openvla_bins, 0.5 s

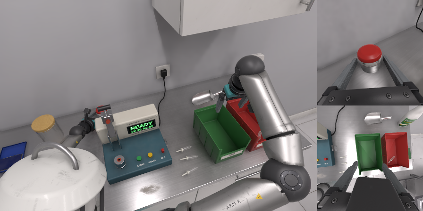R 261 5 695, 10 45 89, 98 -20 -2, 75. L -314 48 1058, 23 -34 91, 97 13 -19, 80. Camera 791, -4 -70 -71

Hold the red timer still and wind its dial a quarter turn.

128 128 128 128 128 128 238 128 128 128 128 128 128 179
